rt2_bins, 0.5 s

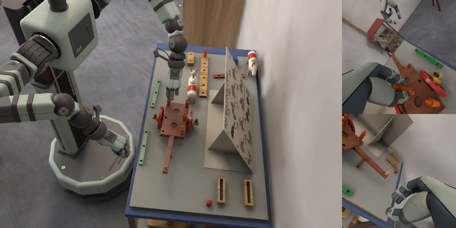R 469 -334 184, 8 0 -100, 99 8 8, 18, tips 13 24 105, 19 55 106, 5 54 106, -9 33 55. L 518 -17 184, -1 1 -100, -30 95 1, 7, tips 12 -29 105, 20 -48 106, 5 -50 106, -8 -35 51. Base. Camera 859 -834 1171, -24 58 -78, 92 40 2

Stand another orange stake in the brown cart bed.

0 128 128 128 128 128 128 198 128 128 128 128 128 128 128 128 128 128 128 128 127 99 91 127 127 121 255 128 128 128 128 128 128 128 128 128 128 128 128 128 128 128
